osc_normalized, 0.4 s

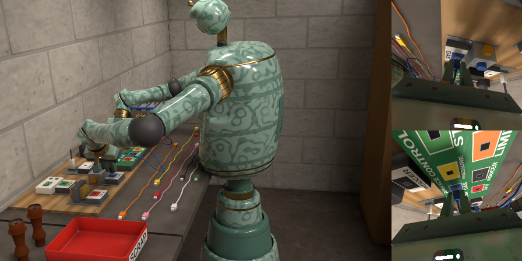R 486 40 66, 1 57 -82, -100 2 1, 15. L 429 248 68, 1 -57 -82, 100 -1 2, 15. Base. Camera -165 1532 641, 20 -93 -31, -98 -20 -4

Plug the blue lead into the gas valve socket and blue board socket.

[-0.003, 0.030, -0.034, 0.000, 0.000, 0.000, 1.00, 0.004, -0.032, -0.036, 0.000, 0.000, 0.000, 1.00, 0.000, 0.000, 0.000]
